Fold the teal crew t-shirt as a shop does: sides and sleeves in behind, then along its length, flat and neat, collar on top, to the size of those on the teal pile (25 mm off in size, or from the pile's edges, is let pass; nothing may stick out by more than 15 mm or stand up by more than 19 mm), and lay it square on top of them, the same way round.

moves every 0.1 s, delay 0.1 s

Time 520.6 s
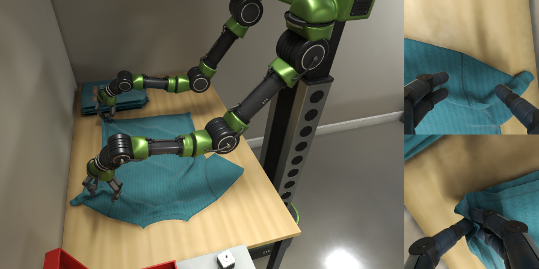C539 R381707537474596489597526499000t500495644i512505647m488504645e497665564 L417698414489599495401490508059t500539645i512462646m488462646e521655448

L510506499503489496500
L509507499503489496500
L509507499503489496500
L506505499
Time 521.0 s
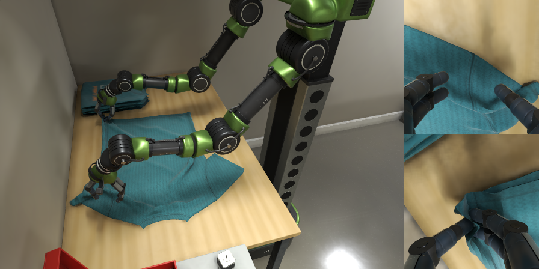C539 R381707537474596489597526499000t500495644i512505647m488504645e497665564 L420701413495600498400495494059t500539645i512462646m488462646e521656448

hold
L502500500
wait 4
L501501500500499500500t500498500i500502500m500502500
L500504500t500492499i500506500m500506500
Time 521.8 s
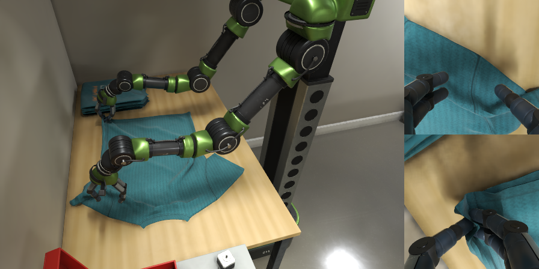C539 R381707537474596489597526499000t500495644i512505647m488504645e497665564 L421702413497600499401497489059t500539645i512462646m488462646e521656448

L500508500500499499500t500497500i500502500m500502500
L500512501500498499500t500501500
L499515500500498499500t500503500
L499517500501497499500t500502500
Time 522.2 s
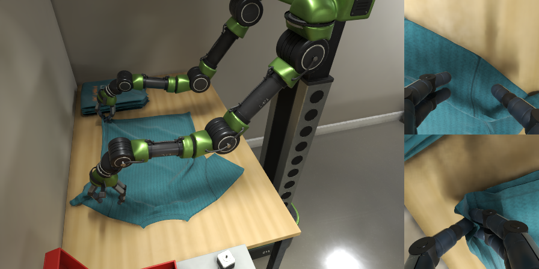C539 R381707537474596489597526499000t500495644i512505647m488504645e497665564 L421705413498600499401498488053t500535645i512465646m488465646e521656448

L499516500501497499500
L500515500500498498500
L500512500500498499500
L500508500
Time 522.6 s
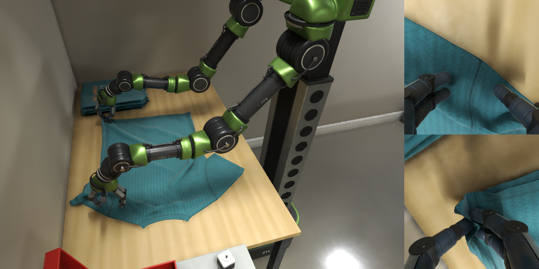C539 R381707537474596489597526499000t500495644i512505647m488504645e497665564 L420711413499600500401499485055t500537645i512465646m488465646e519654448

L500504501
hold
hold
hold
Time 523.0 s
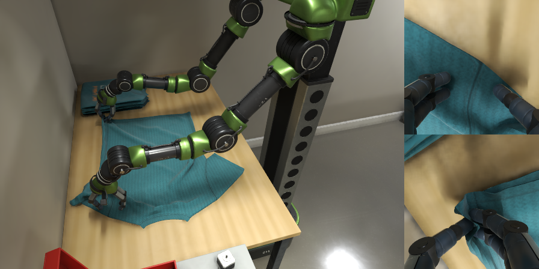C539 R381707537474596489597526499000t500495644i512505647m488504645e497665564 L420713413500600500401500483055t500537645i512465646m488465646e519654448

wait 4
L502500500
L502502500
L501503500
L501504500
L501503500
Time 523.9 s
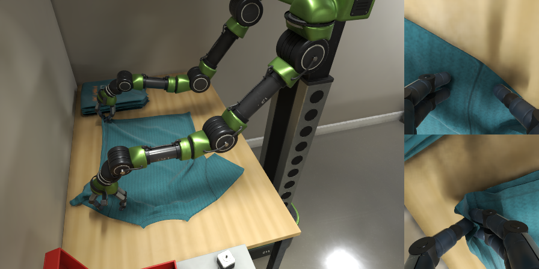C539 R381707537474596489597526499000t500495644i512505647m488504645e497665564 L420714413500600500401500483055t500537645i512465646m488465646e519654448

L501503501
L501504501
hold
hold
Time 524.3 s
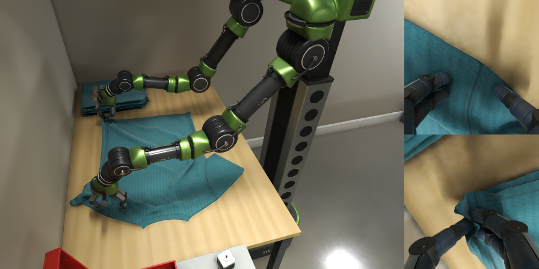C539 R381707537474596489597526499000t500495644i512505647m488504645e497665564 L420715413500600500401500483055t500537645i512464646m488464646e518653447

hold
L502503500500500500500
Lt500500501i500500501m500500501
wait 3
Li500501500
